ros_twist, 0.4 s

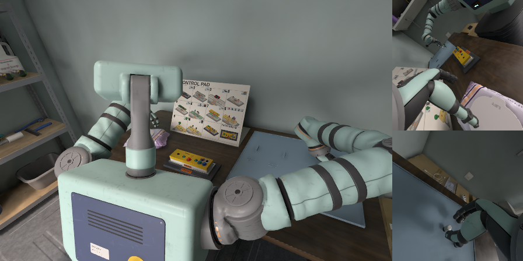R 480 -478 797, 0 0 -100, -50 -87 0, 30, tips 13 18 105, 18 60 105, 3 61 105. L 583 305 879, 0 0 -100, 13 99 0, 81, tips 13 10 103, 18 -89 104, 3 -90 105. Base. Camera -127 -263 1342, 78 34 -52, 35 -93 -9

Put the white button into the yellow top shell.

right_twist: {linear: {x: 0.002, y: 0.001, z: -0.032}, angular: {x: 0.00, y: 0.00, z: 0.00}}
right_gripper: {position: 0.014}
right_thumb: {thumb_x: 0.000, thumb_y: 0.016, thumb_z: 0.000}
right_index: {index_x: 0.000, index_y: -0.020, index_z: 0.000}
right_middle: {middle_x: 0.000, middle_y: -0.017, middle_z: 0.000}
left_twist: {linear: {x: 0.000, y: 0.000, z: 0.000}, angular: {x: 0.00, y: 0.00, z: 0.00}}
left_gripper: {position: 0.081}
left_thumb: {thumb_x: 0.000, thumb_y: 0.000, thumb_z: 0.000}
left_index: {index_x: 0.000, index_y: 0.000, index_z: 0.000}
left_middle: {middle_x: 0.000, middle_y: 0.000, middle_z: 0.000}
cmd_vel: {linear: {x: 0.000, y: 0.000}, angular: {z: 0.000}}
